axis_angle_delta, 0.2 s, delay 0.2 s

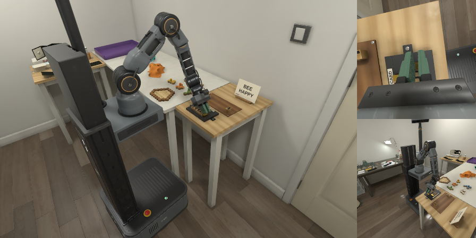R 398 -214 54, -6 -65 -76, -100 10 0, 10. Base. Camera -316 -840 702, 51 63 -59, 75 -66 -5

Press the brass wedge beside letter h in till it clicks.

position: 0.0 0.0 -0.7; gripper: 1.0
base: 0.0 0.0 0.0
